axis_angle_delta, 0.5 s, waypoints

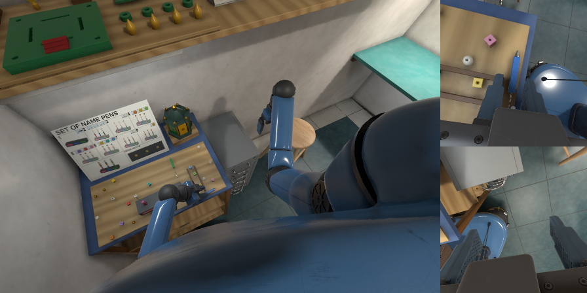R 485 -415 226, 0 0 -100, 0 -100 0, 94. L 358 -41 53, 8 -57 -82, -99 -14 0, 28. Base. Camera 92 -24 927, 47 -18 -87, -35 -94 0

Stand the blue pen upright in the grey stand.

right position: 0.0 0.0 0.0
left position: -0.2 -0.1 -2.1; rotation: -0.06 0.03 1.00 0.5
base: 0.0 0.0 0.0
